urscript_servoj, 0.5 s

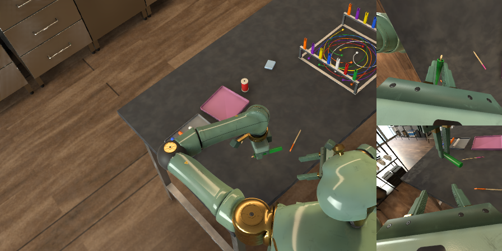R joints 62 23 -75 113 -123 49 -25, 377 124 105, -1 87 -50, 100 1 0, 60. L joints 99 63 -95 121 122 -104 26, 412 278 110, -1 -1 -100, 91 42 -1, 14. Torso joints 316. Camera -343 149 1399, 53 26 -81, 23 -96 -16
servoj([1.0814, 0.3943, -1.3090, 1.9657, -2.1546, 0.8587, -0.4332]) # right
rq_move(116) # right
servoj([1.7292, 1.1037, -1.6555, 2.1148, 2.1260, -1.8196, 0.4485]) # left
rq_move(223) # left
set_torso([0.316])

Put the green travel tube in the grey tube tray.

servoj([1.0848, 0.3943, -1.3072, 1.9684, -2.1549, 0.8620, -0.4308]) # right
servoj([1.8251, 1.1171, -1.7755, 1.6838, 2.1598, -1.7684, 1.0503]) # left
rq_move(255) # left
set_torso([0.315])
